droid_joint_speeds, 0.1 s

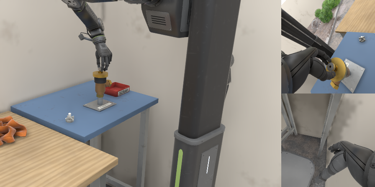R joints -19 10 -4 29 -31 29 59, 107 -243 634, -7 36 -93, 98 -15 -13, 81, tips 13 -10 103, 18 89 104, 3 90 105, -11 90 102, -24 88 86. L joints 87 14 -124 78 122 -77 -137, 432 77 1016, 9 -2 -100, 99 -15 9, 29, tips 13 -19 104, 20 -60 105, 5 -60 105, -8 -34 56, -18 -33 50. Torso joints 932. Base. Camera -701 929 1402, 67 -66 -34, -69 -72 6

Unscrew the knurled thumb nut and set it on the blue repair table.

[0.00, 0.00, 0.00, 0.01, 0.00, -0.01, 0.00, 0.00, 0.000, 0.000, 0.000, 0.000, 0.000, 0.000, 0.000, 0.000, 0.000, 0.000, 0.000, 0.000, 0.000, 0.000, 0.000, 0.03, -0.01, -0.05, 0.00, 0.04, 0.03, -0.02, 0.65, 0.000, 0.000, 0.000, 0.000, 0.000, 0.000, 0.000, 0.000, 0.000, 0.000, 0.000, 0.000, 0.000, 0.000, 0.000, 0.000, 0.000, 0.000, 0.00]
